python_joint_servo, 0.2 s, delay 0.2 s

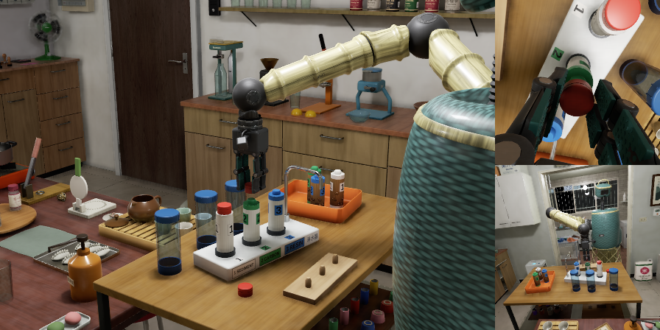R joints 118 27 62 101 113 73 -43, 725 -24 1100, -1 0 -100, 95 30 -1, 34. Torso joints 710. Base. Camera -454 936 1616, 74 -60 -29, -63 -78 -1
arm.servo_j([2.055, 0.466, 1.084, 1.771, 1.969, 1.266, -0.744])
arm.gripper.move(0.034)
torso.move(0.710)
base.move(0.000, 0.000, 0.000)

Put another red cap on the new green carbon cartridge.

arm.servo_j([2.049, 0.466, 1.078, 1.777, 1.957, 1.254, -0.738])
arm.gripper.move(0.000)
